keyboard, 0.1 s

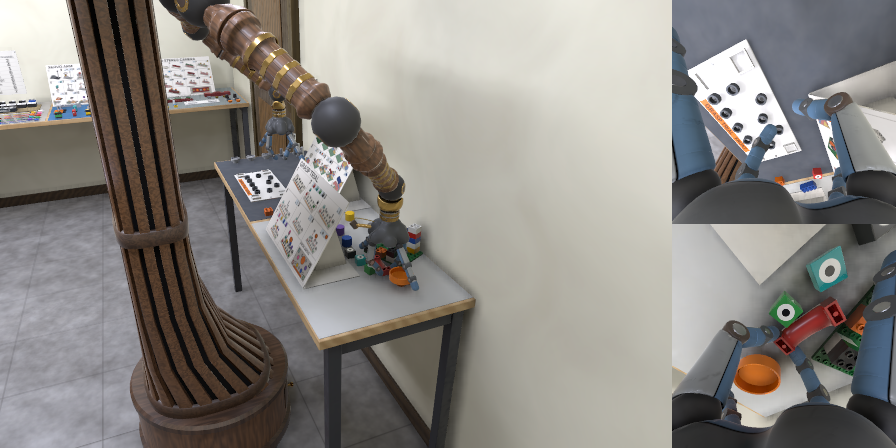R 161 841 1343, 0 100 0, 86 0 50, 27, tips 0 -23 179, 142 0 161, 0 23 179, -145 0 158. L -250 745 2166, 0 100 0, 71 0 71, 40, tips 0 30 179, 146 0 157, 0 -30 178, -146 0 157. Base. Camera 864, 0 45 89, 100 0 0

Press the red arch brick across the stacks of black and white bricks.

R> r1 x17 thumb 0 4 -4 index -4 0 3 middle 0 -5 -6 ring 2 0 1
